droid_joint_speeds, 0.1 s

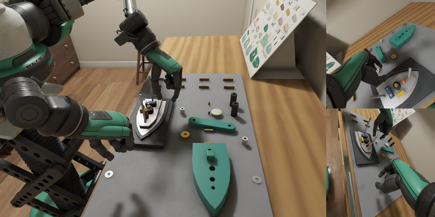R joints 96 82 -88 128 92 -54 -2, 427 -201 93, -1 0 -100, 67 74 0, 7, tips 15 31 124, 15 63 125, 7 43 74, -10 40 66, -22 40 59. L joints 116 41 -110 116 65 -52 81, 503 20 91, -4 -22 -97, -98 18 0, 15, tips 15 -25 125, 15 -68 126, 6 -44 74, -10 -40 66, -22 -39 59. Torso joints 229. Base. Camera 615 -492 442, -19 78 -60, 98 18 -9

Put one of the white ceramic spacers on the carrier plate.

[0.00, -0.01, 0.00, 0.00, -0.01, -0.01, 0.01, 0.93, 0.000, 0.000, 0.000, 0.000, 0.000, 0.000, 0.000, 0.000, 0.000, 0.000, 0.000, 0.000, 0.000, 0.000, 0.000, -0.29, 0.19, -0.03, -0.37, 0.15, 0.52, -0.44, 0.84, 0.000, 0.000, 0.000, 0.000, 0.000, 0.000, 0.000, 0.000, 0.000, 0.000, 0.000, 0.000, 0.000, 0.000, 0.000, 0.000, 0.000, 0.000, 0.00]
